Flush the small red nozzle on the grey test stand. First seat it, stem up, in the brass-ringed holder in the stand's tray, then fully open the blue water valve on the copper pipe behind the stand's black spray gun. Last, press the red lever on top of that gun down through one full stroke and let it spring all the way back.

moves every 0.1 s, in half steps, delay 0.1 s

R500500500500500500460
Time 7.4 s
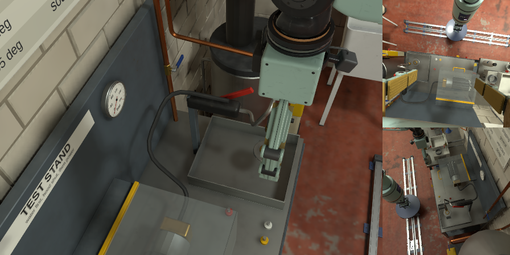C552 R532644354500600500466500406176e633556293

R500510503497504500460
R498524509494510501460
R497544518490518503460
R498560523485524504460
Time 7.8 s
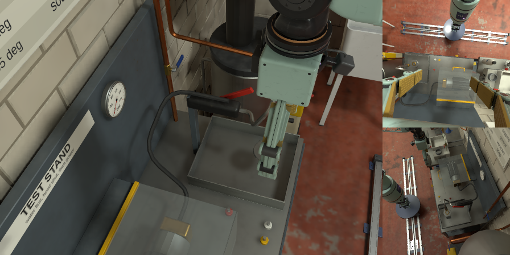C552 R531649356499600496459496409139e631557295

R496568525482528504460
R495574526482532504460
R496574525482532504460
R498570526481532506460
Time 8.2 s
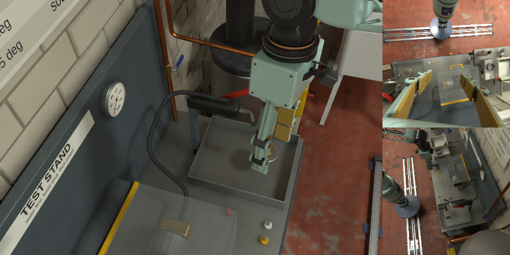C552 R531665361495598483440483422081e627560305

R497570528482532507460
R498572526484532505467
R498570523484534505500
R498570523482534504500
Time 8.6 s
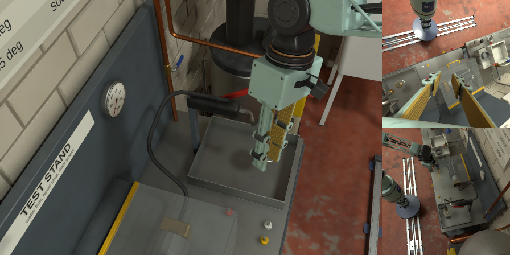C552 R530680367486595471423471443034e624564315

R499570524482532504500
R498570523484532505500
R498568523484532505500
R499568522482532507500
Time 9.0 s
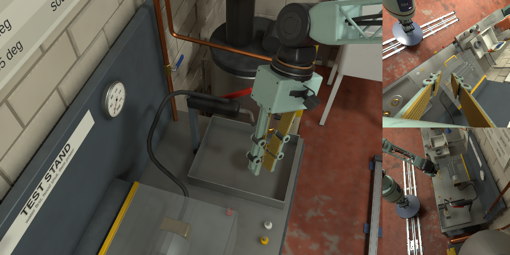C552 R529696372476590463413463468034e622569325

R498570523482534507500
R499568524484534505500
R499566522484532505500
R500568520484532505500
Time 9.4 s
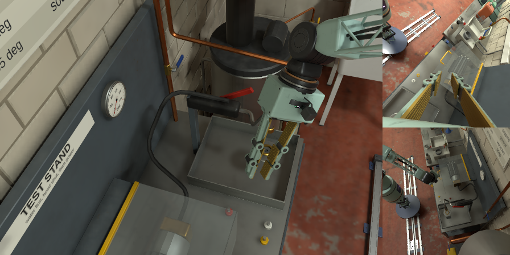C552 R529711377463583458410457496034e621574336

R499568522482534504500
R500568520483534502500
R500568520485532504500
R501568518484532505500
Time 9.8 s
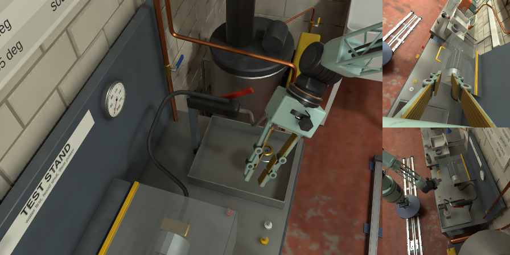C552 R529726381451576457413457524034e620581347

R500566520484534505500
R501566518484534505500
R502564517485532504500
R502564517483532502500
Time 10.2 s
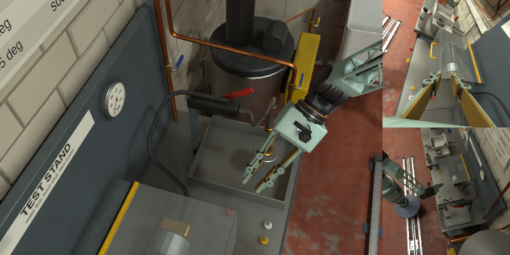C552 R529740385438568461424459550034e619588358

R501564516482534504500
R502562514482534504500
R505560514483534502500
R503560512485532504500
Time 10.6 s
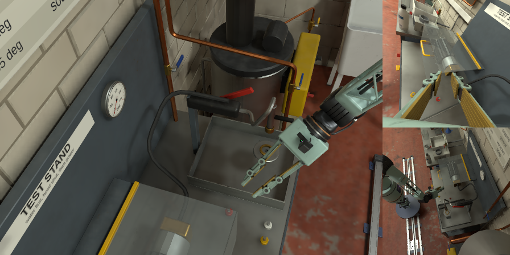C552 R529754389428561468440467573034e618598368

R502560511484532505500
R503560512482534504500
R502562511483534502500
R502562511483534502500
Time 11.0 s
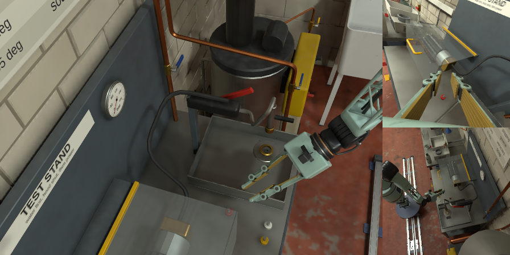C552 R530768391419555479461476589034e615608378

R498566513485534504500
R496568515485534504500
R496570512485534504500
R493572512485534504500
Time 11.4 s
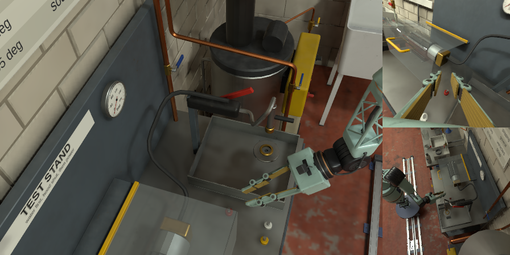C552 R529783394414551493485488598034e610622386

R489576514486536505500
R485580516488536506500
R481580516492534504500
R478574513493530502500
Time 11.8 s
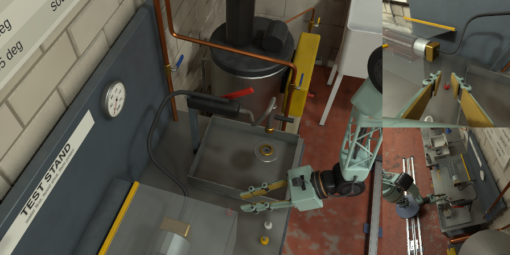C552 R527800398413548509510498600034e599641392

R478558509496524502500
R481538506500518500500
R486520502503510500500
R493508500
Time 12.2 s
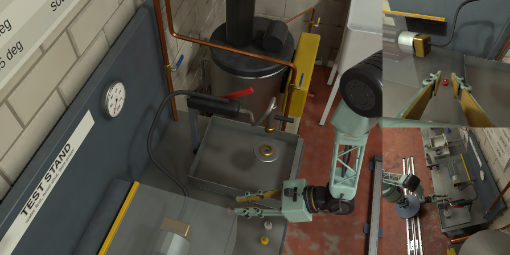C552 R523809399414548519522500598034e590651392

hold
hold
hold
hold
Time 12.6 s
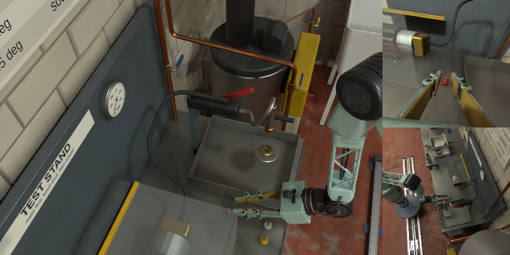C552 R523810399414548520522500597034e589652391

R488510503500504500489
R477522508500506500500
R467532507500508500500
R468532509500508500500
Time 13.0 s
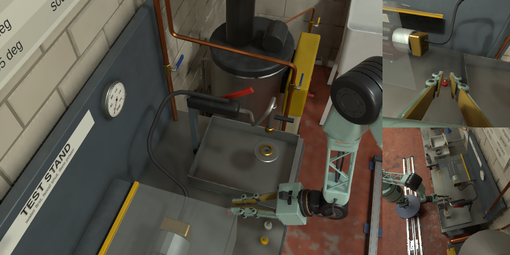C552 R518814401415548522525500597023e584656390

R472528507500508500500
R479520504500508500500
R490510500
R497504500
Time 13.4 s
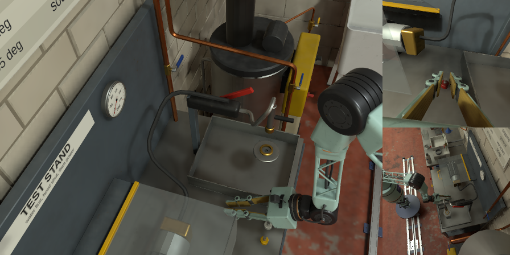C552 R514818402416547526530501596023e579660388

hold
R500500500501500498477
hold
hold
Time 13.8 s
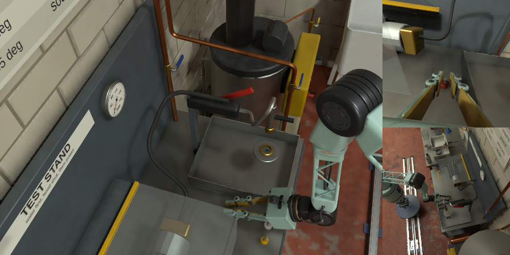C552 R514818402416548526530500595020e579660387

hold
hold
hold
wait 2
R503480500
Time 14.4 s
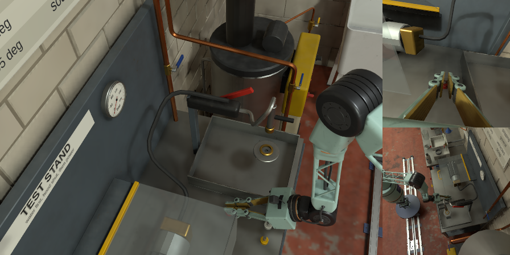C552 R514818402416548526530500595010e579660387

R506454502
R510426503500498500500
R511406506
R516394509
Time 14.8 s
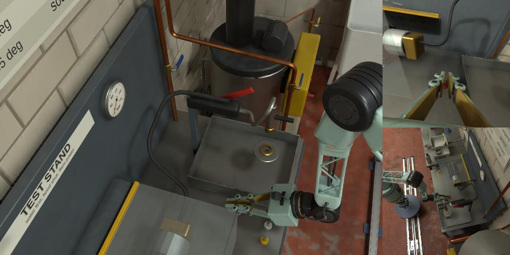C552 R515806402416547527530500595010e584645384

R521392516
R531402531
R541414549
R554436568499502502500
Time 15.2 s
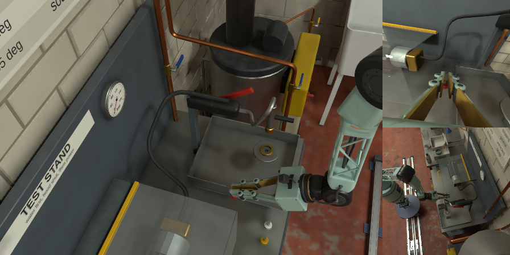C552 R521784407416548527530499595010e598624380

R561460581499506502500
R564484588500508503500
R564498591502510501500
R567508591500510500500
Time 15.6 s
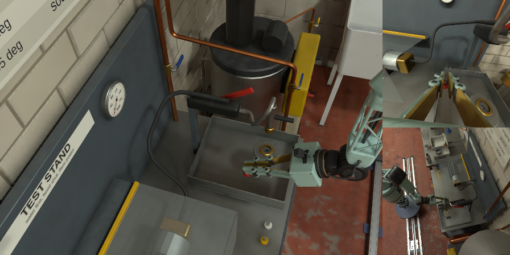C552 R535777425417547529534501594010e614620387

R564508588501510498500
R558508579501510498500
R546506565501510498500
R534504548
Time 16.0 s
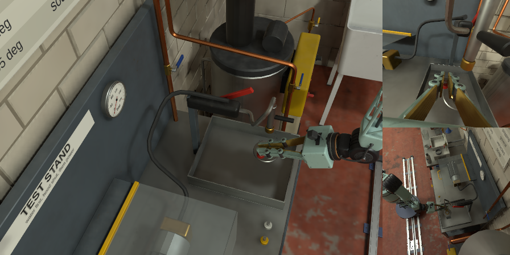C552 R548779443419547534539501592010e626623394

R521504531501506498500
R511502516
hold
hold
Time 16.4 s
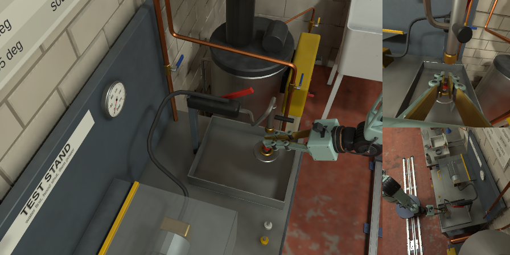C552 R552779449420548536541500591010e628623396

hold
R500508500
R500516500
R500520500
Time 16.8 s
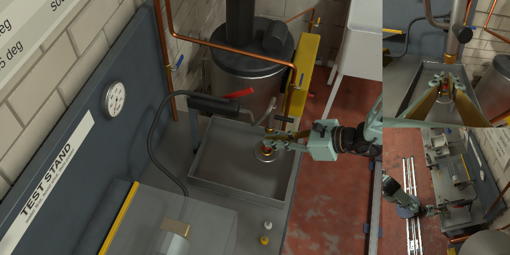C552 R552780448420548537542500591010e627625396

R500518500
R502516501
R500516500
R500510500
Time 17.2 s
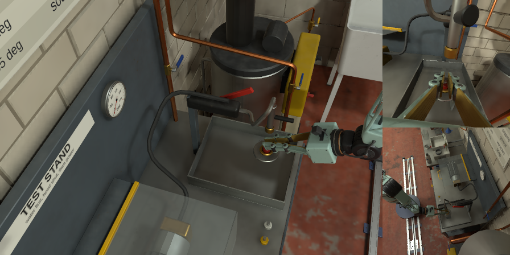C552 R552784449420548537542500591010e627628398

hold
hold
R500502500500500500519
hold
hold
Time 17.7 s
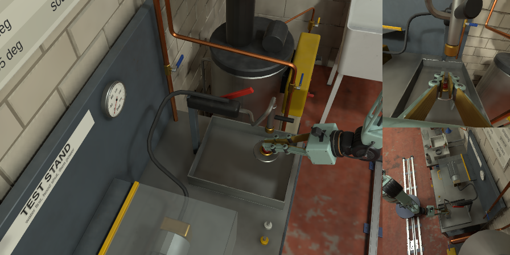C552 R552785448420547537542500591010e627629399

hold
hold
hold
hold
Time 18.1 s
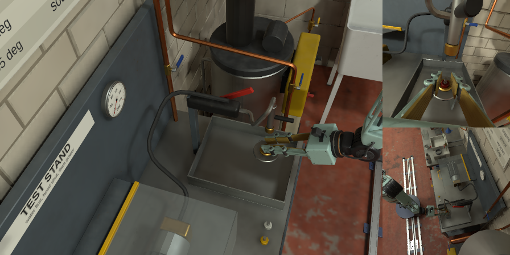C552 R552785449420547537542500591029e627629399

hold
R515490494
R534476488
R556460485
R568456493498500499471
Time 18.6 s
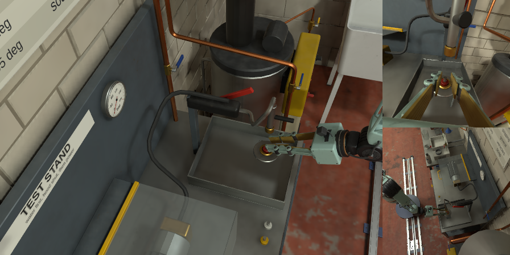C552 R559780446420547538542499591029e632624397

R565458529
R557466568498500499500
R543478593498502499500
R534482598498504499500
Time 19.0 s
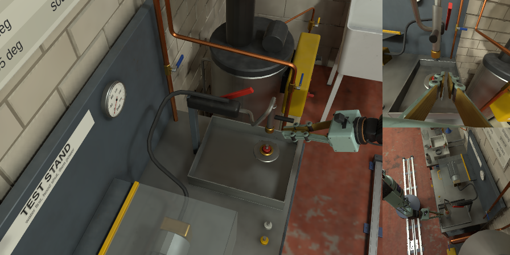C552 R571773458421548538543500590000e645618397

R522480600500506497500
R508476602498506496500
R488468596498508496500
R468462591501510496500
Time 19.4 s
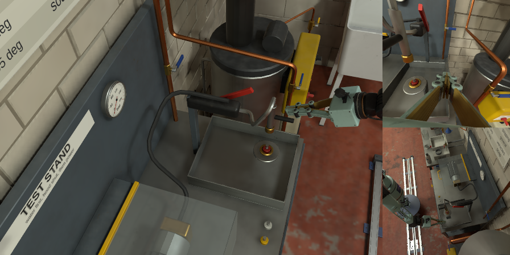C552 R573768480423550538545501589000e649618398

R448458579501510496500
R433456569501508496500
R420458560501508496500
R415460553501508496500
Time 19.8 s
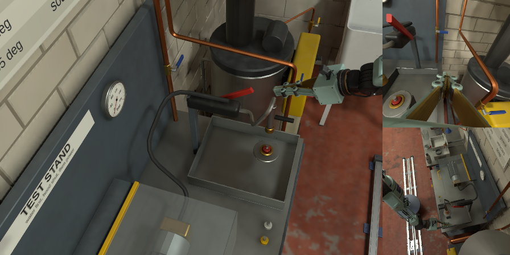C552 R560759496426553540548501588000e641617396

R410464550501508496500
R407470547
R403478545501506498500
R402484544
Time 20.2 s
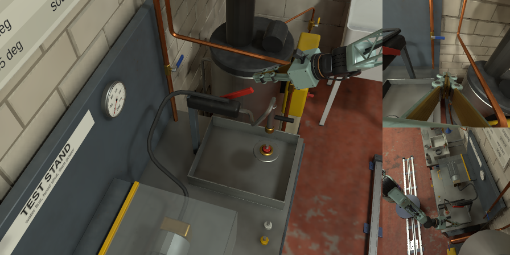C552 R541753507429556542551501586000e630620394

R399490541503504500500
R397500540
R395504539
R397508537
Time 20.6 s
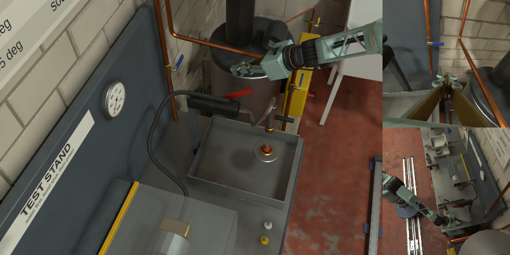C552 R520752516430557542551501586000e618631396

R397510537
R397510537
R401510535
R405510533
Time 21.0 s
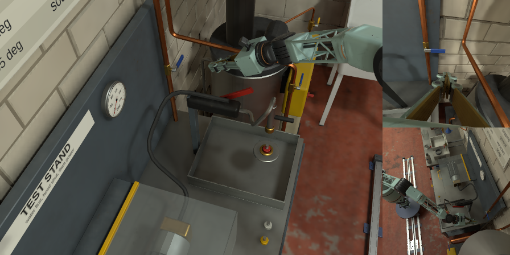C552 R499754525430558542552501586000e606646399

R415510529
R425512526
R434510525
R438510523
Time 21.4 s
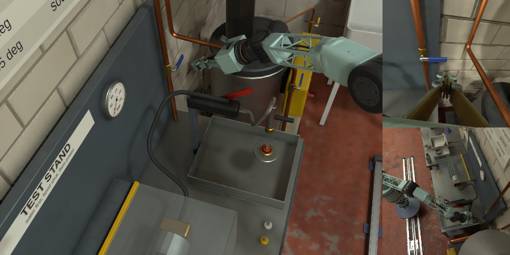C552 R484757531430558542552500585000e598662401

R447510517
R460506513
R477504508
hold
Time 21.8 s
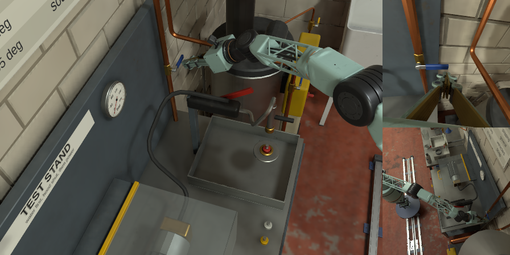C552 R476758534430557543552500585000e594672402

hold
hold
hold
hold
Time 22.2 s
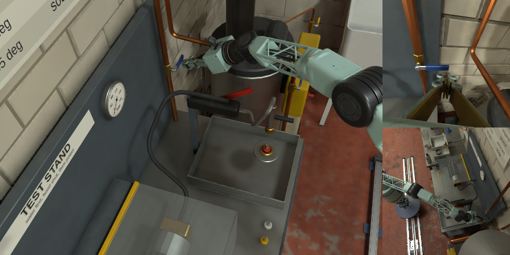C552 R476758534429556543552500585000e594672402

R500484500
R502466501
R501452498
R499450494
